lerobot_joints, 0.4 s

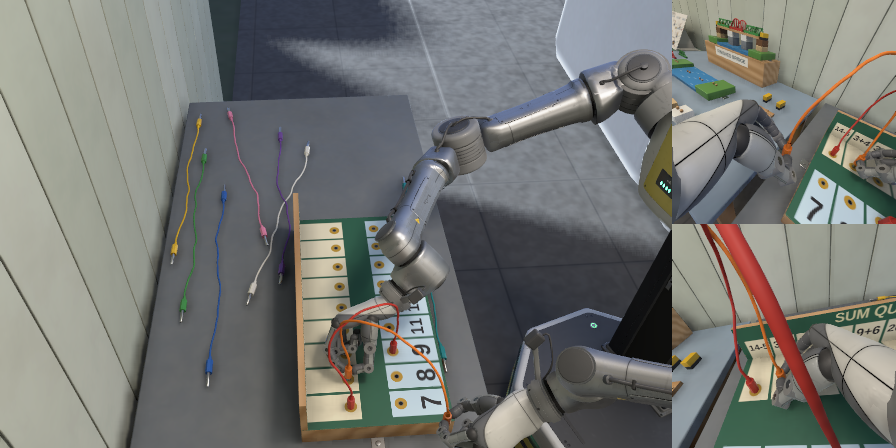R joints 65 28 -55 68 -152 50 -70, 841 3 72, 40 60 -69, 83 -55 0, 1, tips 17 37 122, 19 61 123, 7 49 68, -11 47 60. L joints 89 63 -97 98 -142 36 -41, 746 180 134, 38 -60 -70, -85 -53 0, 3, tips 17 -36 122, 19 -61 125, 7 -48 70, -11 -45 63. Torso joints 642. Base. Camera 1092 556 1056, -27 -65 -71, -93 38 0
{"right_j1.pos": 65.3, "right_j2.pos": 28.2, "right_j3.pos": -54.9, "right_j4.pos": 67.5, "right_j5.pos": -152.5, "right_j6.pos": 49.9, "right_j7.pos": -70.3, "right_grip.pos": 1, "right_thumb_x.pos": 17.5, "right_thumb_y.pos": 37.1, "right_thumb_z.pos": 122.1, "right_index_x.pos": 19.1, "right_index_y.pos": 60.7, "right_index_z.pos": 123.0, "right_middle_x.pos": 7.4, "right_middle_y.pos": 48.6, "right_middle_z.pos": 68.0, "right_ring_x.pos": -10.8, "right_ring_y.pos": 46.9, "right_ring_z.pos": 60.2, "left_j1.pos": 88.9, "left_j2.pos": 62.9, "left_j3.pos": -97.1, "left_j4.pos": 98.3, "left_j5.pos": -141.8, "left_j6.pos": 36.3, "left_j7.pos": -41.5, "left_grip.pos": 3, "left_thumb_x.pos": 17.2, "left_thumb_y.pos": -35.6, "left_thumb_z.pos": 122.3, "left_index_x.pos": 18.8, "left_index_y.pos": -61.1, "left_index_z.pos": 124.7, "left_middle_x.pos": 7.4, "left_middle_y.pos": -48.0, "left_middle_z.pos": 70.2, "left_ring_x.pos": -11.2, "left_ring_y.pos": -45.3, "left_ring_z.pos": 62.8, "t1.pos": 641.8, "forward.pos": 0.0, "left.pos": 0.0, "turn_left.pos": 0.0}

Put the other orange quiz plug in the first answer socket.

{"right_j1.pos": 65.0, "right_j2.pos": 27.4, "right_j3.pos": -55.2, "right_j4.pos": 66.0, "right_j5.pos": -153.2, "right_j6.pos": 48.8, "right_j7.pos": -70.2, "right_grip.pos": 0, "right_thumb_x.pos": 22.5, "right_thumb_y.pos": 76.1, "right_thumb_z.pos": 99.1, "right_index_x.pos": 27.1, "right_index_y.pos": 28.7, "right_index_z.pos": 97.0, "right_middle_x.pos": 7.4, "right_middle_y.pos": 48.6, "right_middle_z.pos": 67.3, "right_ring_x.pos": -10.8, "right_ring_y.pos": 46.1, "right_ring_z.pos": 60.1, "left_j1.pos": 88.9, "left_j2.pos": 62.7, "left_j3.pos": -97.2, "left_j4.pos": 97.9, "left_j5.pos": -141.6, "left_j6.pos": 36.1, "left_j7.pos": -41.6, "left_grip.pos": 0, "left_thumb_x.pos": 18.1, "left_thumb_y.pos": -41.2, "left_thumb_z.pos": 120.4, "left_index_x.pos": 20.1, "left_index_y.pos": -56.6, "left_index_z.pos": 123.3, "left_middle_x.pos": 7.4, "left_middle_y.pos": -48.1, "left_middle_z.pos": 70.2, "left_ring_x.pos": -11.1, "left_ring_y.pos": -44.5, "left_ring_z.pos": 63.2, "t1.pos": 641.6, "forward.pos": 0.1, "left.pos": 0.1, "turn_left.pos": 0.0}
